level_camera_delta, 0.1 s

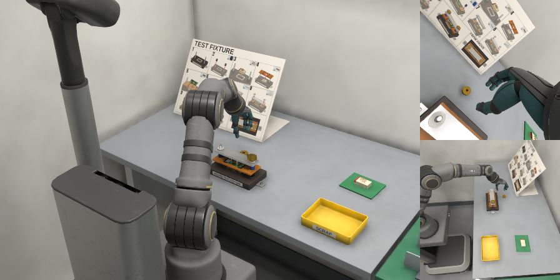R 61 831 1479, 0 100 0, 60 0 80, 40, tips 13 13 105, 20 65 105, 6 65 105. Base. Camera 952, -3 50 86, 100 5 0

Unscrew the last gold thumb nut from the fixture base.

R505494474500524499501t500500500i500500500m500501500
